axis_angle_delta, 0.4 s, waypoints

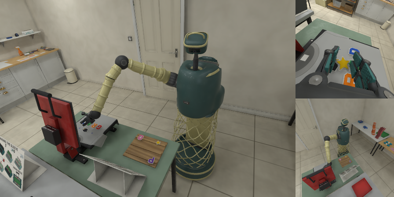R 816 -708 212, 16 -77 -62, -98 -20 1, 44. Base. Camera 1268 528 1149, -61 -57 -55, -62 78 -11

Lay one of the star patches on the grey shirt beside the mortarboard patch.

position: 3.9 -6.8 -3.3; rotation: -0.34 -0.53 -0.78 1.0; gripper: 3.9
base: 0.0 0.0 0.0
